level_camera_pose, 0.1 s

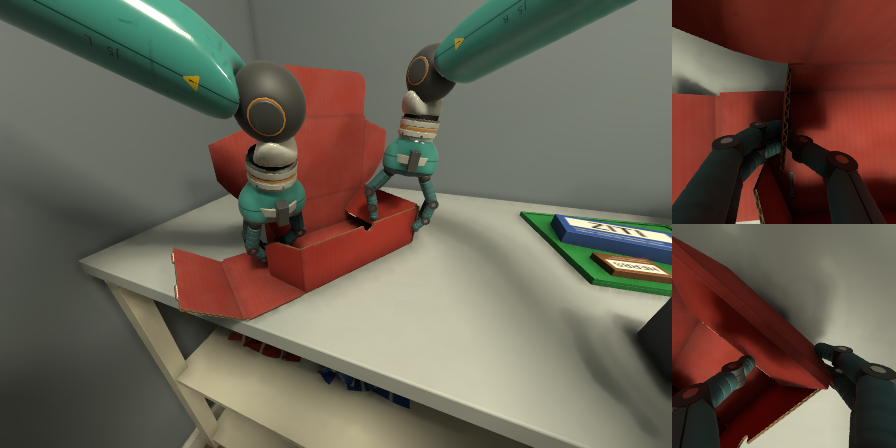R 116 193 395, -10 99 2, 98 11 -18, 64, tips 0 -41 146, 12 41 146, -12 40 147. L -104 220 322, -16 94 30, 87 -1 50, 0, tips 0 6 144, 12 -7 146, -12 -8 146. Base. Head 0 28. Camera 1067, 0 47 88, 100 0 0
R529548349490599502598511482064t500500500i500500500m500500500 L474555330484594530587499550000t500500500i500500500m500500500 B500500500 E500500

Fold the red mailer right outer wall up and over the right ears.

R529549349493600502598507482062i500499500m500496500 L473558330484595528587500550000t500470480i500526486m500524487
